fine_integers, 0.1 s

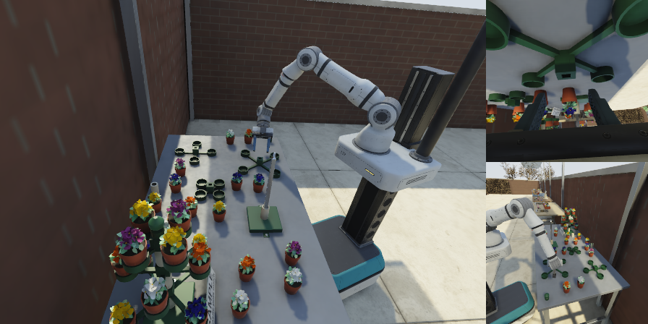R 434 -338 824, 37 67 -64, -87 49 0, 60. Base. Camera 1049 650 1506, -38 -74 -55, -91 42 7
43399,-33790,82440,-11820,20069,5528,6037,0,0,0

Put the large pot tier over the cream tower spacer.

43666,-33291,81320,-11819,20072,5527,6037,1,0,0
